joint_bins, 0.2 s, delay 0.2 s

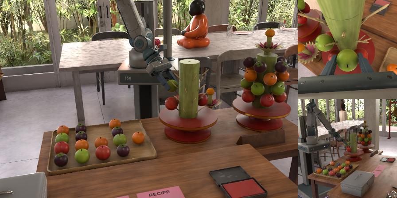R joints 28 32 42 128 107 13 -155, 533 180 199, 41 58 -70, 82 -57 1, 52. Torso joints 514. Base. Camera 1686 184 590, -93 -8 -37, -8 100 -2

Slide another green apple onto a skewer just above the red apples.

120 127 120 127 129 132 129 111 128 128 128 128
